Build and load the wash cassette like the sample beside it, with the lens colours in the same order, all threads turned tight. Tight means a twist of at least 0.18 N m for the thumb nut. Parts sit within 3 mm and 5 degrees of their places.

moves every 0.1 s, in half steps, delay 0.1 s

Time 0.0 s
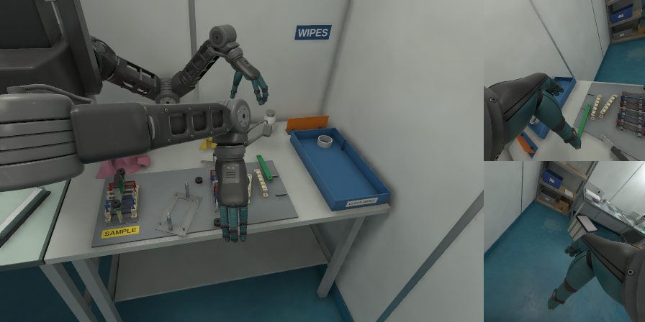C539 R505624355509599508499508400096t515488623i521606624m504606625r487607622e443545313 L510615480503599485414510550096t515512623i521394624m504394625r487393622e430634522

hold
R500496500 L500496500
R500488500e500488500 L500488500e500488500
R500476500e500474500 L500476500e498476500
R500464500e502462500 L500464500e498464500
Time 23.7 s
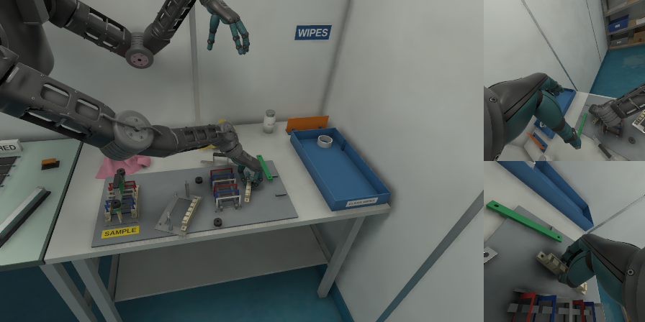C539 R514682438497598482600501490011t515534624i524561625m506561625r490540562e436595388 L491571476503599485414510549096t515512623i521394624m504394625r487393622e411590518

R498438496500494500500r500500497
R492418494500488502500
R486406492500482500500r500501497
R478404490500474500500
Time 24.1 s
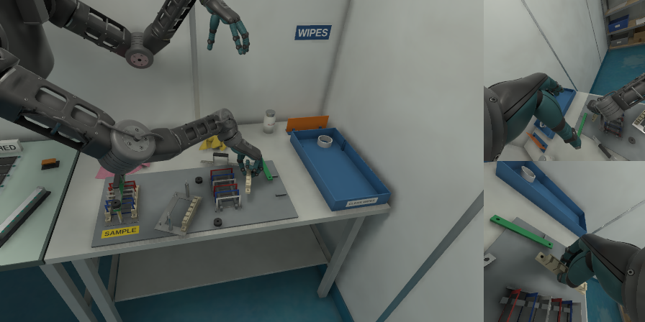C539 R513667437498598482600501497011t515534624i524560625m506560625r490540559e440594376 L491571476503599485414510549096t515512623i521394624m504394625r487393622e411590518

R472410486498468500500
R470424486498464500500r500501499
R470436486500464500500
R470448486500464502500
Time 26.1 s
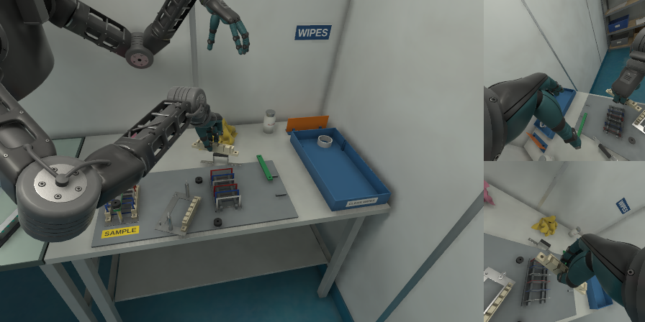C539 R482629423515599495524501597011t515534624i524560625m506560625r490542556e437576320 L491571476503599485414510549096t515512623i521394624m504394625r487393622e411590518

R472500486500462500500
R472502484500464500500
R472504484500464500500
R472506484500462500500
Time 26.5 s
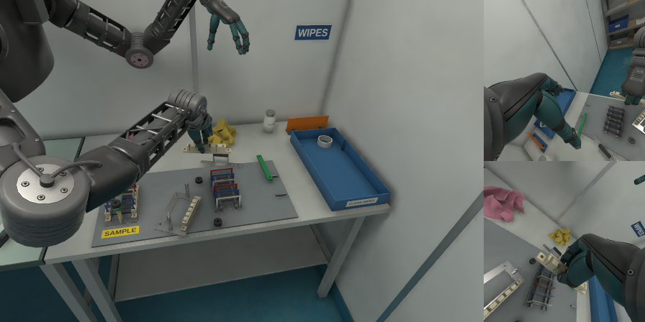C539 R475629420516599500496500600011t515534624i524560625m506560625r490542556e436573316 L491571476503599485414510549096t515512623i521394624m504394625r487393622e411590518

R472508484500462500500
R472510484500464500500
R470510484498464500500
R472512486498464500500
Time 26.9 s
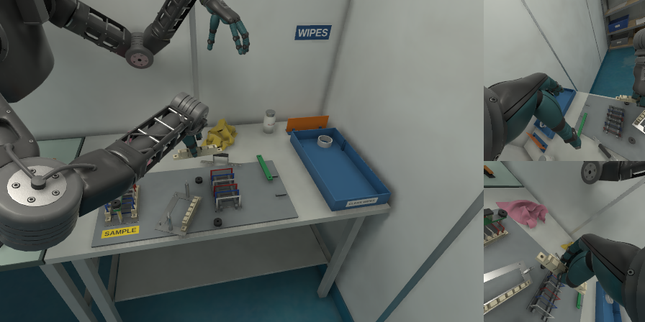C539 R469631417515599505468500595011t515534624i524560625m506560625r490542556e435572314 L491571476503599485414510549096t515512623i521394624m504394625r487393622e411590518

R472516486500464500500
R472518484500462500500
R472520484500462500500
R472524486500464500500e504502506
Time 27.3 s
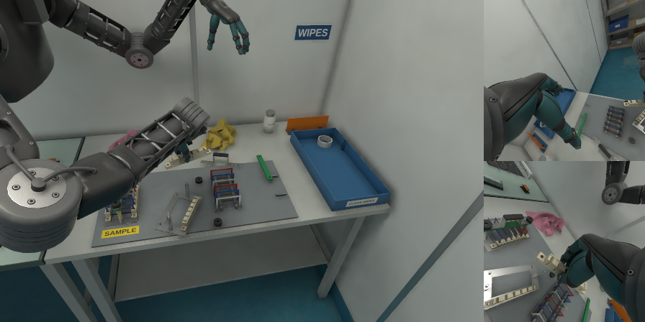C539 R462634414513599509443500582011t515534624i524560625m506560625r490542556e434573313 L491571476503599485414510549096t515512623i521394624m504394625r487393622e411590518

R470528486500464500500
R472530484500462500500
R472536484498462500500
R472542486498464500500
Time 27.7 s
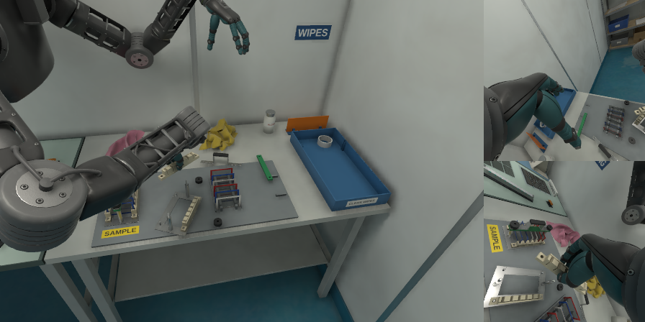C539 R456640411509599513422499563011t515534624i524560625m506560625r490542556e434574315 L491571476503599485414510549096t515512623i521394624m504394625r487393622e411590518

R472548486500464500500
R472560486500464500500
R472572486500464500500
R476584488500470500500
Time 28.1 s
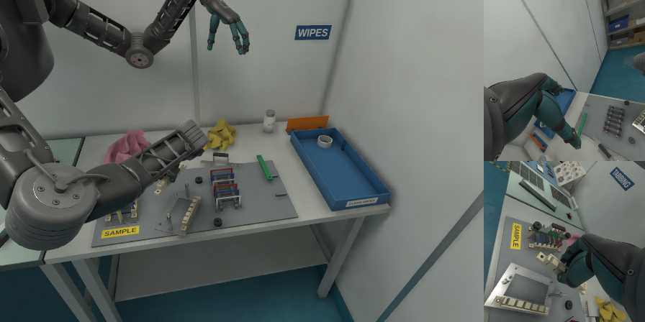C539 R449652408505599515408498539011t515534624i524560625m506560625r490542556e435578318 L491571476503599485414510549096t515512623i521394624m504394625r487393622e411590518

R482588492500476498500
R488580494500484498500e500524526
R494564498500492500500
R498546498
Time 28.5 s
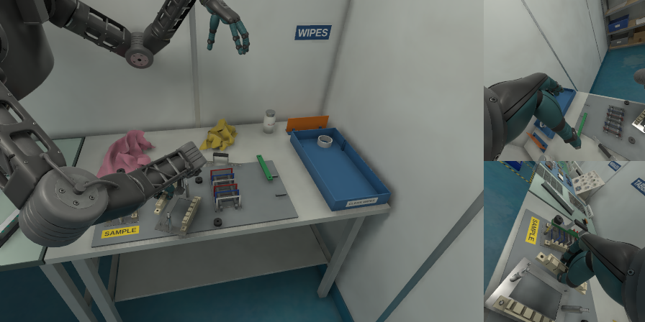C539 R445670406502599516403498524011t515534624i524560625m506560625r490542556e434585324 L491571476503599485414510549096t515512623i521394624m504394625r487393622e411590518

R498530498
R500514500
hold
hold
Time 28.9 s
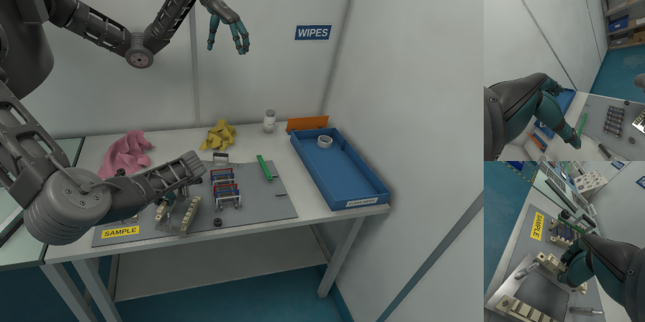C539 R445676406502599516403498523011t515534624i524560625m506560625r490542556e434588327 L491571476503599485414510549096t515512623i521394624m504394625r487393622e411590518

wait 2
R500500498500498502500
R502502496498498504500
R504504496498498506500
R504508498t501512497i499492497r500501499
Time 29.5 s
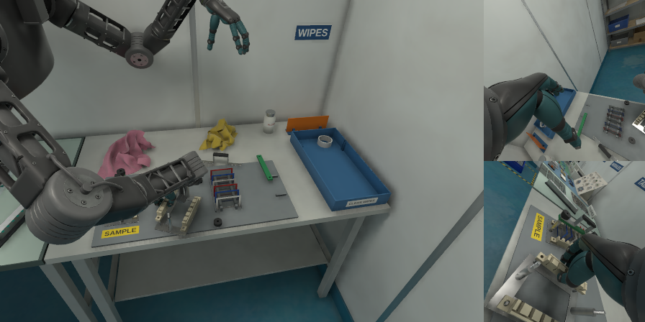C539 R445676405500599515403496523011t515534624i524560625m506560625r490542556e434588327 L491571476503599485414510549096t515512623i521394624m504394625r487393622e411590518

R502510500
R498512500
R498512500
R500510500
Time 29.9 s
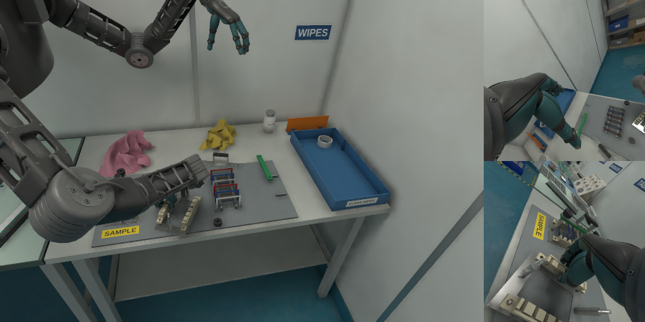C539 R445678405499599515403495522011t515533624i524559625m506560625r490543555e434589329 L491571476503599485414510549096t515512623i521394624m504394625r487393622e411590518

R500510500
R500512500
R500510500t501514496i499494498m500495499
R500506500
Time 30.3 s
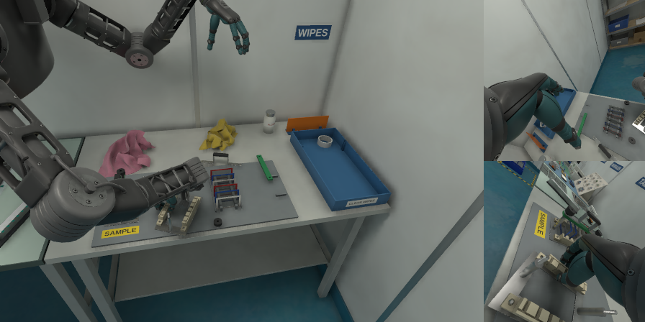C539 R445681405499599515403495522011t515533625i524559625m506559624r490543555e434590330 L491571476503599485414510549096t515512623i521394624m504394625r487393622e411590518

R500504500
R500504500
R500504500
R500504500
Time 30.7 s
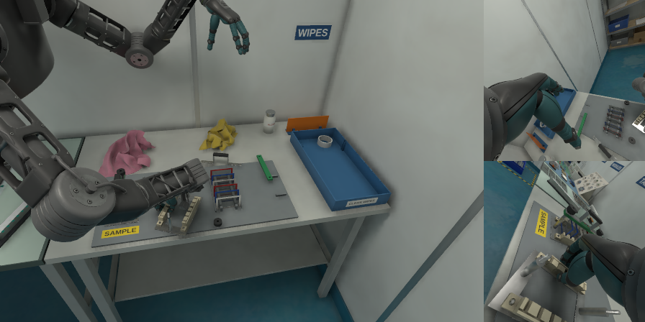C539 R445682405499599515403495522011t515533624i524560625m507560625r490543555e434591330 L491571476503599485414510549096t515512623i521394624m504394625r487393622e411590518

hold
R500502500
hold
hold
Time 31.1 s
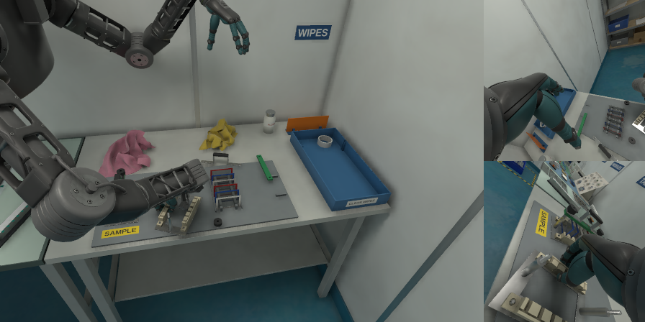C539 R445682405499599515403495522011t515534624i524560625m507560625r490543555e434591330 L491571476503599485414510549096t515512623i521394624m504394625r487393622e411590518

Rt500506498i499496499m500497499
Rt500499500i500499500m500499500
Rt500498500i500502500m500502500
Rt500496500i500504500m500504500
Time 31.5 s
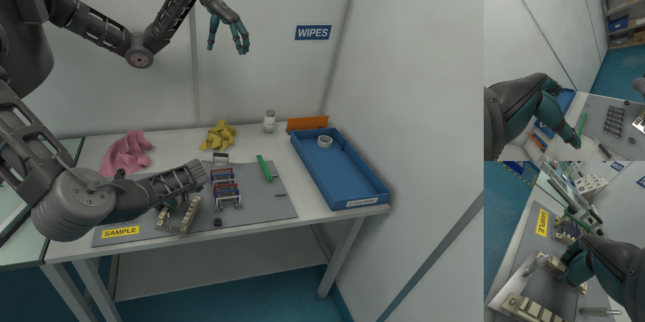C539 R445682405499599515403495522013t515532625i524560625m507560626r490543555e434591330 L491571476503599485414510549096t515512623i521394624m504394625r487393622e411590518

Rt500494500i500508500m500508500r500499503
Ri500506500m500506500r500499505
Ri500503500r500499506
Rt500499500r500499505
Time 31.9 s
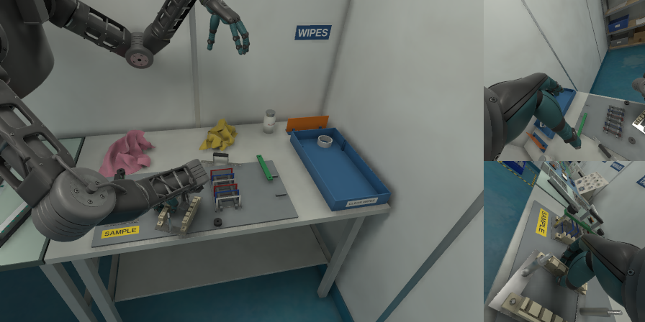C539 R445682405499599515403495522026t515526625i524568625m507568626r490542559e434591330 L491571476503599485414510549096t515512623i521394624m504394625r487393622e411590518

R500492500r500499505
R500476500m500499500r500499504
R506460502502504500500r500499503
R514450504504508500500
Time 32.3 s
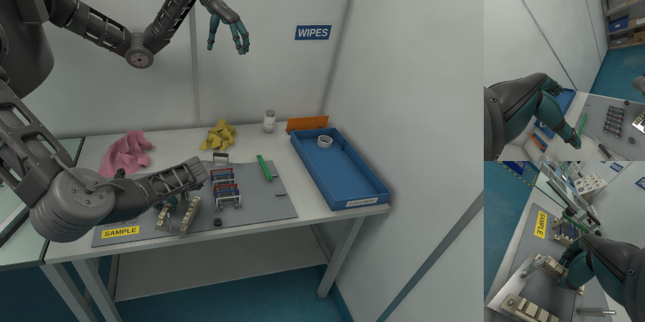C539 R445679405499599515403495522026t515526625i524568625m507568626r490541565e434590329 L491571476503599485414510549096t515512623i521394624m504394625r487393622e411590518

R524452506506516498500
R534464510510526498500
R540476511512532496500e496488478
R542482513512532496500
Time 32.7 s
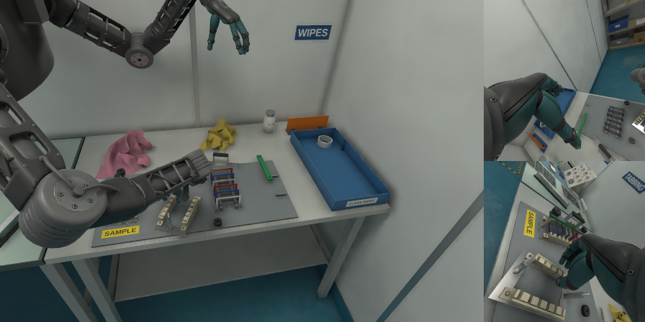C539 R452670407503598521407495537026t515526625i524568625m507567626r490540566e433587324 L491571476503599485414510549096t515512623i521394624m504394625r487393622e411590518

R544486513512532496500
R542492513512534494500
R542494513512534492500
R542494513510532492500
